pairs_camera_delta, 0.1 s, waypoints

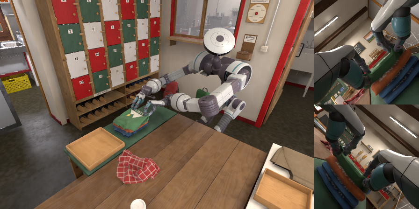R -193 34 1502, -47 86 -19, -8 -26 -96, 1, tips 22 50 153, 30 73 155, 6 71 154. L -87 79 1424, -53 83 -16, 63 51 59, 3, tips 21 -45 153, 31 -66 156, 5 -70 154. Base. Camera 902, 2 -86 -51

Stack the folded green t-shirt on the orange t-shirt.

R: position x=+0 y=+0 z=+0 rotation rx=+0.7 ry=+0.1 rz=-0.2 grip=-1 thumb thumb_x=+0 thumb_y=+7 thumb_z=-3 index index_x=-1 index_y=-5 index_z=-2 middle middle_x=+0 middle_y=+0 middle_z=-1 | L: position x=+0 y=-1 z=+0 rotation rx=+0.4 ry=+0.3 rz=-0.6 grip=-3 thumb thumb_x=+1 thumb_y=-9 thumb_z=-3 index index_x=-1 index_y=+6 index_z=-3 middle middle_x=+1 middle_y=-1 middle_z=-1 | base forward=+0 left=+0 turn_left=+0.0
